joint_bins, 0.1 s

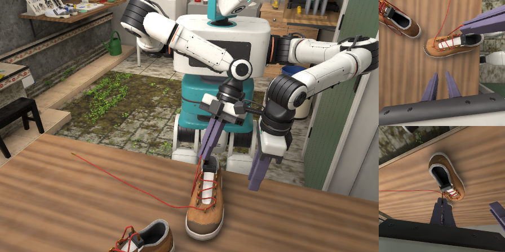R joints 121 -2 -112 101 -86 84 -46, 446 -13 162, 43 -30 -85, 60 80 2, 4. L joints 108 27 -106 77 -67 81 137, 539 123 167, 0 -14 -99, -100 0 0, 24. Torso joints 318. Base. Camera 1118 31 695, -83 -11 -54, -14 99 1

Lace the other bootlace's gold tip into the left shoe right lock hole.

128 125 127 128 126 129 130 1 128 128 128 128 128 128 128 49 128 128 128 128
